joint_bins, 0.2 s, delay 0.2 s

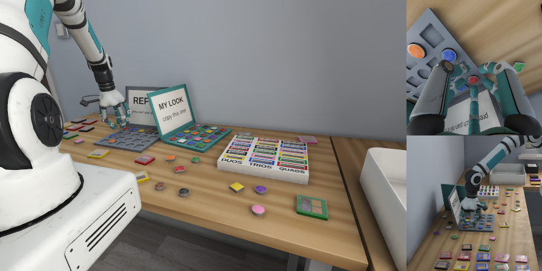R joints -33 42 83 -4 50 37, 608 336 46, 10 0 -99, 99 -2 10, 38, tips 0 -28 146, 26 -9 146, 16 22 147, -16 22 147, -26 -8 147. Torso joints 531. Base. Camera -74 -318 333, 86 33 -38, 34 -94 -4

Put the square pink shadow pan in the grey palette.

113 126 133 132 130 158 62 128 128 128 128 128 128 128 128 128 128 128 128 128 128 128 128 128 128 128
